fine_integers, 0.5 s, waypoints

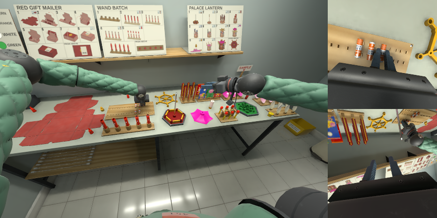R 649 -331 303, 78 46 -42, -51 86 0, 36. L 884 53 23, 42 0 -91, 1 -100 0, 12. Base. Camera 144 -17 614, 74 -11 -67, -15 -99 0
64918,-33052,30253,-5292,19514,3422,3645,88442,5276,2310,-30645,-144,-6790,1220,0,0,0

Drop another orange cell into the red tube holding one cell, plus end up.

64992,-33033,30213,-5294,19521,3420,3645,88426,5378,6930,-30663,-282,-6758,0,-1,2,4
